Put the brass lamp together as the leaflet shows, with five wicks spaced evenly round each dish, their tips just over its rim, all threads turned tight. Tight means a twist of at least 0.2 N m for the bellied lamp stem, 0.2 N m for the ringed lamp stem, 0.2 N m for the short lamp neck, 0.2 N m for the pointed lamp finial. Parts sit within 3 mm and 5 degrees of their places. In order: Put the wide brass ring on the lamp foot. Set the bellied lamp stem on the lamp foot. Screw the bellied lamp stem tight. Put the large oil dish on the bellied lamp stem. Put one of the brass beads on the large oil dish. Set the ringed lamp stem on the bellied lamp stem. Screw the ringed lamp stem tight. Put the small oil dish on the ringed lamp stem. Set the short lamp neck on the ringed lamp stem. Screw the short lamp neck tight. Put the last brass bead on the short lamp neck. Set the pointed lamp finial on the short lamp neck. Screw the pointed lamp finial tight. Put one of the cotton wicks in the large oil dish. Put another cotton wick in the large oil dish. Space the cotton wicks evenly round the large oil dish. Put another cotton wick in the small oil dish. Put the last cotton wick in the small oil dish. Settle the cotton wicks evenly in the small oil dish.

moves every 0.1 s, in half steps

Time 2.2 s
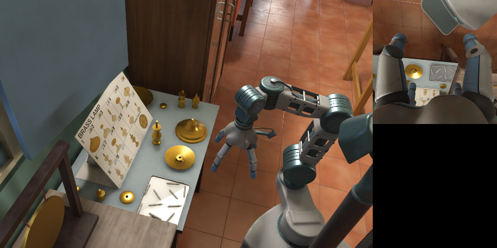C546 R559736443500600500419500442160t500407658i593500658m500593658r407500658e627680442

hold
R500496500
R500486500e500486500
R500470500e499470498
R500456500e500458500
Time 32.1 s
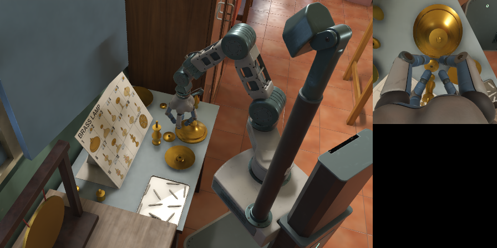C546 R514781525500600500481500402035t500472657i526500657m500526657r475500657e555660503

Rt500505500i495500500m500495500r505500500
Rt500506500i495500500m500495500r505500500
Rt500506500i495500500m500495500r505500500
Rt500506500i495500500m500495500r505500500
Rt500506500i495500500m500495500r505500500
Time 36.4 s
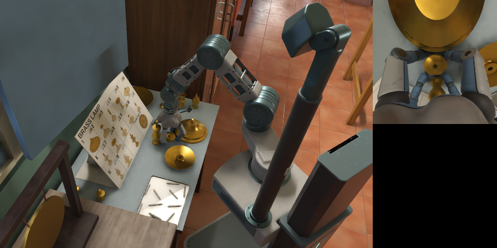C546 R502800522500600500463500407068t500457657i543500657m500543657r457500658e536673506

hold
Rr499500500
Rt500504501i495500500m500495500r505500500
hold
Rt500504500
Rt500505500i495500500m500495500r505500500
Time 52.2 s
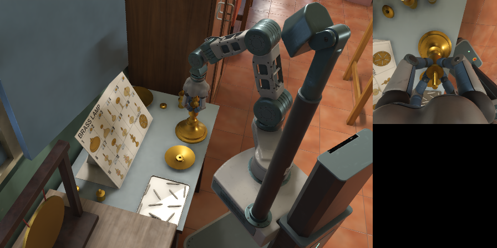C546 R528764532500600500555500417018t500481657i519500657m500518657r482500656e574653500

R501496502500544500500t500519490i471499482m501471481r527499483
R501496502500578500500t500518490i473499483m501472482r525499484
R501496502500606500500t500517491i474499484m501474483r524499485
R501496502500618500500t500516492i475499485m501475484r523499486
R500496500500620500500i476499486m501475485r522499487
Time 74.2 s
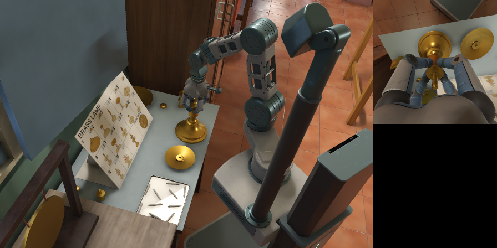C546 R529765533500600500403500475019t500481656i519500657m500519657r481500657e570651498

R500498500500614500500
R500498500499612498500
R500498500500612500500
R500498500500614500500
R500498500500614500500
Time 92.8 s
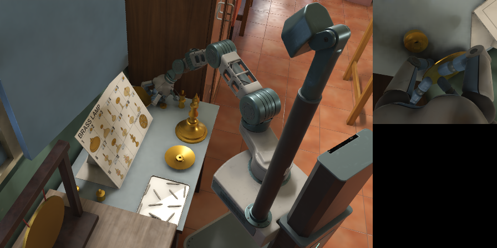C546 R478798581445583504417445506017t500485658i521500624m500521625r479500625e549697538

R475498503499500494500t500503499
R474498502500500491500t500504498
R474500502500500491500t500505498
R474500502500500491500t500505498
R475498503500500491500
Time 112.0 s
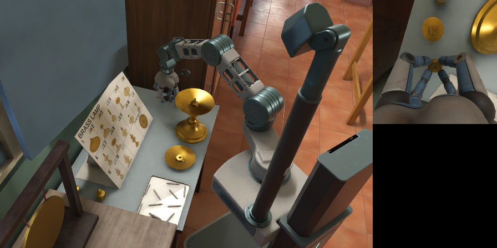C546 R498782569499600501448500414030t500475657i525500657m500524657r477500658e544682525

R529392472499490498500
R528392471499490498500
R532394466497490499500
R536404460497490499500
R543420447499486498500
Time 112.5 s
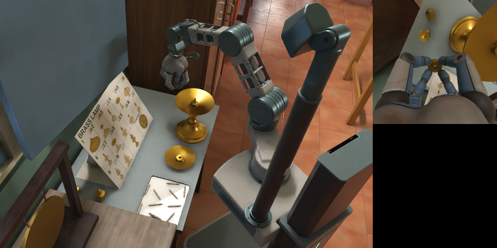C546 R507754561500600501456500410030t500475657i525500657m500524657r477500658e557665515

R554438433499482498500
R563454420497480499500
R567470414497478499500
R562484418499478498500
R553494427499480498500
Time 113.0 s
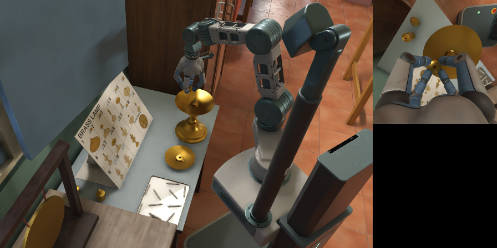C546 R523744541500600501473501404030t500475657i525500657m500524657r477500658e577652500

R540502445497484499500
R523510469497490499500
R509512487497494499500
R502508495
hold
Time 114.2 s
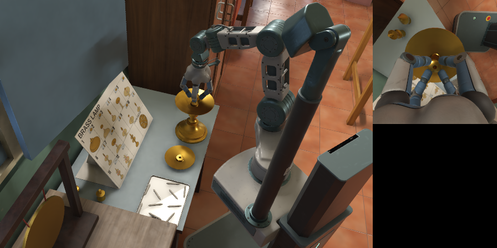C546 R528747532500600500482500402030t500475657i525500657m500524657r477500658e582650496

R500510500
R500510500
R500510500502500499500
R500510500
R500508500
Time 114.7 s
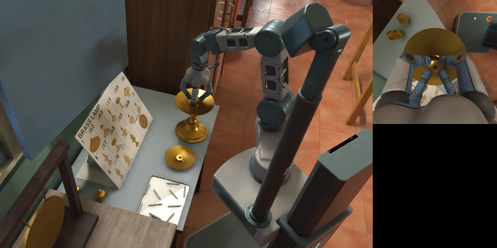C546 R528749533501600501482501402030t500475657i525500657m500524657r477500658e581651496

R500508500
R500510500
R500510500
R500510500
R502510499
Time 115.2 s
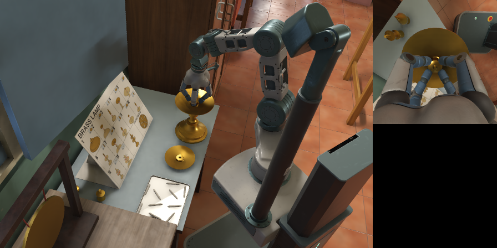C546 R528752533500600501482501402030t500475657i525500657m500524657r477500658e580651497

R500510500
R500510500
R500500500
hold
hold
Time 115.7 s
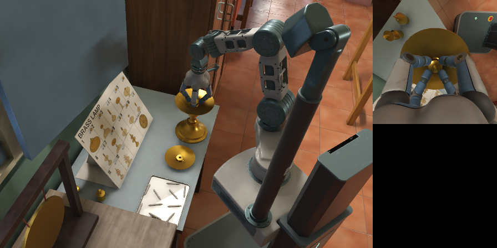C546 R528753533500600501482501402030t500475656i525500657m500524657r477500657e580651497

hold
Rt500506498m501488495r514500493
Rm501488495
Rm501488495r513500494
Rt500503499i494500498m501494498r506500498
Rt500500499i501500500m500501500r499500500
Rt500498500i502500500m500502500r498500500
Rt500496500i504500500m500504500r496500500
Rt500493501i506500500m500507500r491500500
hold
Rr495500500
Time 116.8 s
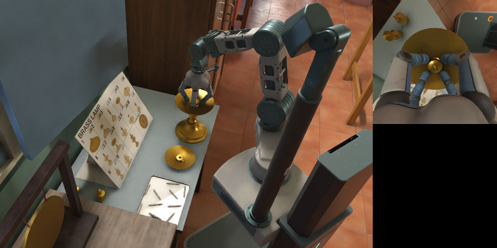C546 R528753533500600501482501402045t500468657i532500658m500532657r468500658e579651497

hold
R499486503
R498466505
R491456527500494500500
R479458557498484501500
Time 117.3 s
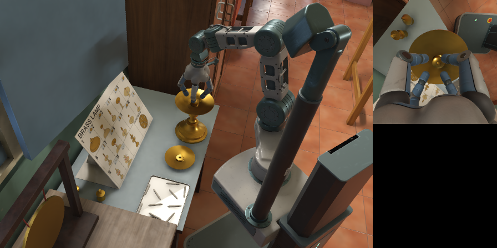C546 R527746537500600501485501401047t500467657i533500658m500533657r467500658e580651497

R474476582497480499500
R474494597499480498500
R476512601500482500500
R477526598501482502500
R479544593501482502500
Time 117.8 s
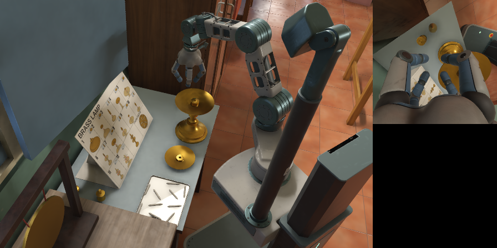C546 R520748562500600499503499400047t500467657i533500658m500533657r467500658e569659511

R482558585503484501500
R485572570503486501500
R490582547503490501500
R495578527503494501500
R499562512
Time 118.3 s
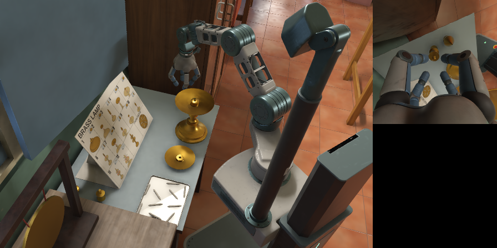C546 R517767576501600499513499401047t500467657i533500658m500533657r467500658e560672525

R499538503
R499516498
hold
hold
hold
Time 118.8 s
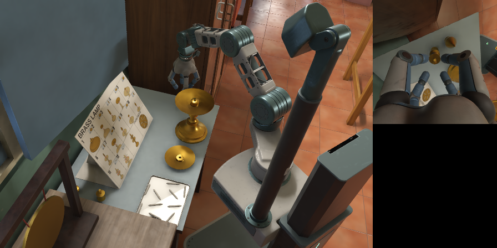C546 R517770575500600500513500401047t500467657i533500658m500533657r467500658e559674526

R500524500
R500546500
R500558500
R500554500
R500550500
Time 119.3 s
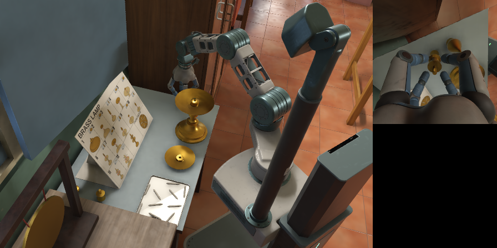C546 R517782575500600500513499401047t500467657i533500658m500533657r467500658e557679528

R500542500
R500524500
hold
hold
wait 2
Rt500512500i488500500m500488500r513500500
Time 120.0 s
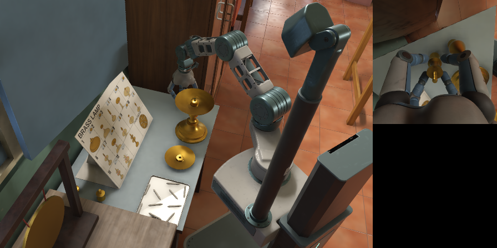C546 R517787576500600500513500401047t500467657i533500658m500533657r467500658e555681529

hold
Rt500513500i487500500m500488500r513500500
Rt500504499i494500498m500494498r506500498
Rt500511494i483500491m500483491r518500491
Rt500519489i472500483m500472483r529500482
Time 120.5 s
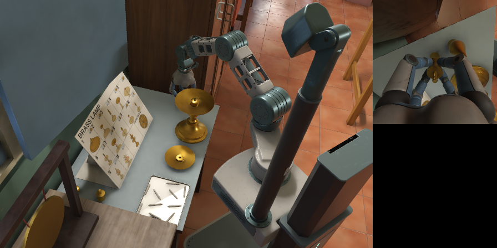C546 R517787576500600500513500401020t500480657i519500657m500520657r480500657e555681529

R499486498500498500500t500516491i476500486m500476486r525500485
R496462497500494500500t500516491i476500486m500476486r526500484
R488434493501486502500t500519490i472500483m500472483r530500481
R479410486501476502500t500521488i469500480m500469480r533500478
R482396478500474500500t500523486i466500476m500466476r536500475
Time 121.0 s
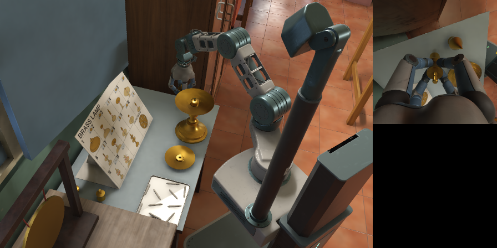C546 R515775574499600500523500403018t500482656i518500656m500519656r481500657e557675526

R490392471499478498500
R497394466500482500500e524456463
R500394464500486500500e529460463
R506398462500488500500
R509406455497488499500
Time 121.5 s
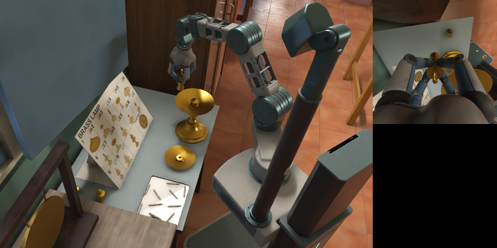C546 R514747565499600501539501408018t500482656i518500656m500519656r481500657e564663515

R516420447497486499500
R524434439500486500500
R533452426500486500500
R539466416499484498500
R544478413497484499500
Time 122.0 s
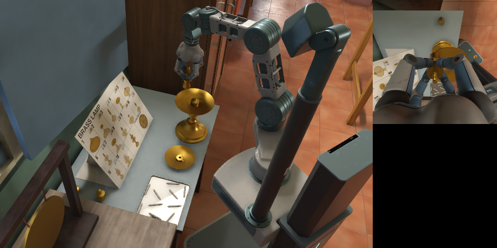C546 R521732547500600501551501414018t500482656i518500656m500519656r482500657e576653502

R545484415497486499500
R536494433497490499500
R520506459499494498500
R509512482
R504506494
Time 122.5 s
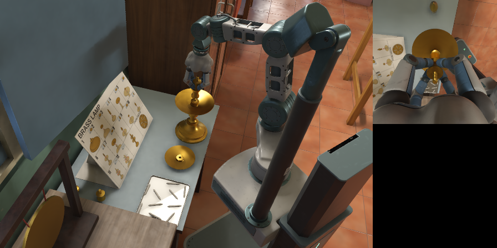C546 R528732533500600500558500418018t500482656i518500656m500519656r482500657e587649493

R502498499498498501500
hold
R500498500
hold
hold
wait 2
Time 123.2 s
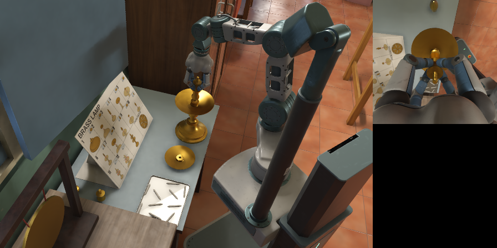C546 R529733532500600500559500419018t500482656i518500656m500519656r482500657e587649493

R500502500
R500506500
R500508500
R500508500
R500508500
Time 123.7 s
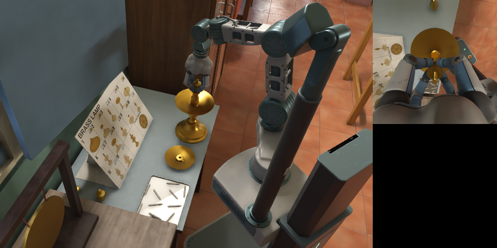C546 R528735533500600500559500419018t500482656i518500656m500519656r482500657e586649494

R500506500
R500506500r536499474
R500506500
R500496500
hold
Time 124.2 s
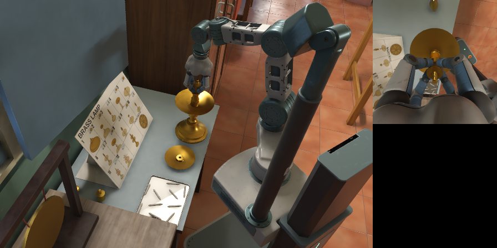C546 R529736533500600499559500419018t500482656i518500656m500519656r482500657e586649494

hold
hold
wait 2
R499496498500520500500t500521488i468499479m499468479r534499476
R499498498500546500500t500519490i471499482m499471482r531499479
R499498498500578500500t500517491i473499484m499473484r529499481
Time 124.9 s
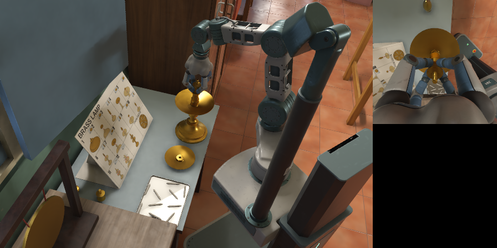C546 R529736533500600500538500408018t500482656i518500656m500519656r481500657e586649494

R499498498500604500500t500516492i475499485m499475485r527499483
R499498498500618500500t500515492i476499486m499476486r526499484
R499498498500620500500i477499487m499477487r525499485
R499498498500620500500t500514493i478499487m499478488r525499485
R499498498500620500500i478499488m499478488r524499486
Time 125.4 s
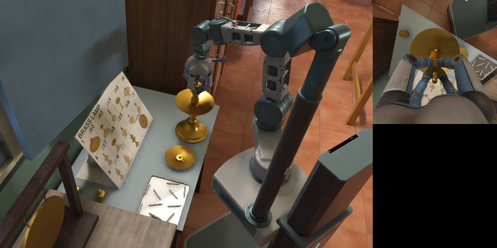C546 R529736533499600500436500423018t500481656i519500656m500519656r481500657e585649493

R499498498499620498500i479499488m499479488r524499486
R500498500499620498500i479499488m499479488r524499486
R500498500500620500500i479499488m499479488r524499486
R499498498500620500500t500513493i479499488m499479488r523499486
R499498498500620500500i479499488m499479488r523499486e495500498
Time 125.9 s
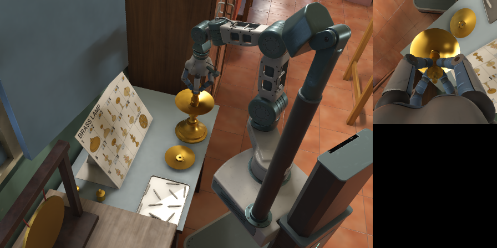C546 R529736533500600500403500524019t500481656i519500656m500519656r481500657e583648491

R500498500500622500500i479499489m499479489r524499486
R500498500500620500500i480499489m499479489r524499486
R500498500498620501500i479499489m499479489r523499486
R500498500498620501500i479499488m499479488r523499486
R499498498500620500500i479499488m499479488r524499486
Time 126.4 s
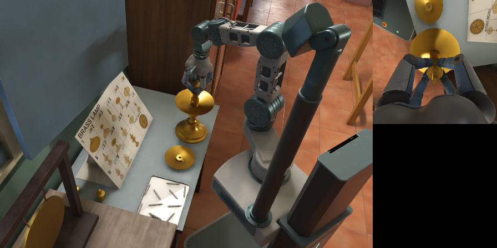C546 R529736533500600500479500598019t500481656i519500656m500519656r481500657e581648489

R499498498500620500500i479498488m499479488r523499486
R500498500500620500500t500513494i479498489m499479489r523498487
R500498500500620500500i479498489m499479489r523498487
R499498498500620500500i479498488m499479488r523498486e489500492
R499498498500622500500i479498488m499479488r523498486
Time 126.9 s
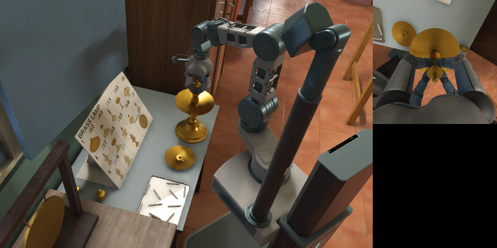C546 R529736533500600500579500561019t500481656i519500656m500519656r481500657e578647485

R500498500500620500500i479498488m499479488r523498486
R499498498500620500500i479498488m499479488r523498486
R499498498500616500500i479498488m499479488r523498486
R499498498500596500500i479498488m499479488r523498486
R499498498500568500500i479498488m499479488r523498486
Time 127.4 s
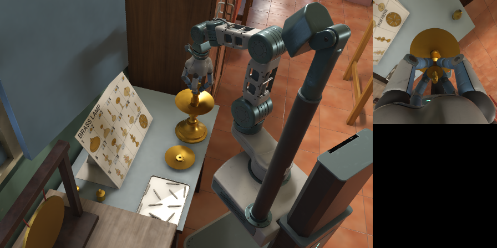C546 R529736533500600500594500467019t500481656i519500656m500519656r481500657e574647481

R499498498500536500500i479498488m499479488r523498486
R499498498500512500500i479498488m499479488r523498486
Ri479498488m499479488r523498486
Ri479498488m499479488r523498486
R499500498t500510495i484499492m499484492r518499490
Rt500503498i494499497m500495497r506499497
R499500498500492500500t500499500i501500500m500501500r499500500
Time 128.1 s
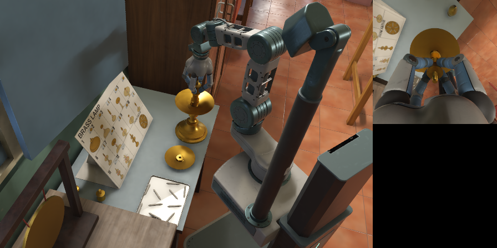C546 R529736533500600500590500457020t500480656i520500657m500520656r480500657e573647480

R499500498500470500500t500497500i503500500m500503500r497500500
R500500500500446500500t500497500i503500500m500503500r497500500
R500502500500416500500e518500518
R500500500500394500500
R503500501500384500500
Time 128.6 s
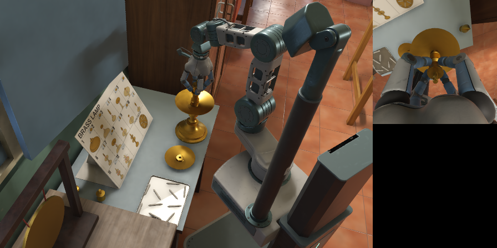C546 R528736532500600500597500526027t500477657i523500657m500523657r477500657e576647483

R500500500500380500500t500499500i501500500r499500500
R500500500500380500500m500501500r498500500
R501500502500382500500t500499501m500501501
R500500500500382500500t500499501i501500501m500501501
R500500500500380500500m500501501
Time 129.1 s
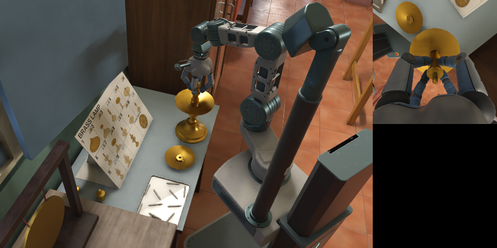C546 R528736532500600501520500598030t500476657i524500657m500524657r475500657e579647487

R500500500499380498500
R500500500499382498500
R500500500500382500500
R500498500500382500500
R500498500500382500500
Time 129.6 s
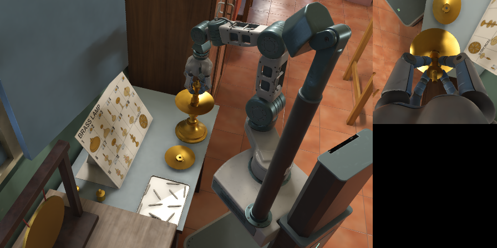C546 R528736532500600500421500562030t500475658i525500658m500525658r475500657e582648489

R500500500500380500500
R500500500500380500500
R500500500500382500500
R500500500499382498500
R500500500500380500500
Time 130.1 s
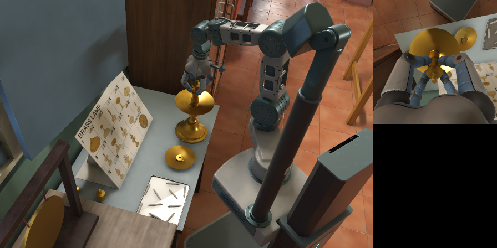C546 R528736533500600500410500457030t500475658i525500658m500525658r475500657e583648492

R500500500500382500500
R502500499502382499500
R500500500502380499500
R500500500500384500500
R500500500500406500500
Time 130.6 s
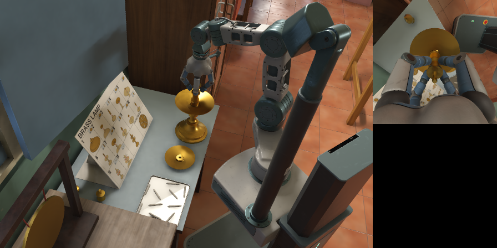C546 R528736532500600500495500400030t500475658i525500658m500525658r475500657e584649493

R500500500500432500500
R500500500500464500500
R500500500500488500500
hold
hold
R500500500500502500500t500505500i494500500m500495500r504500501
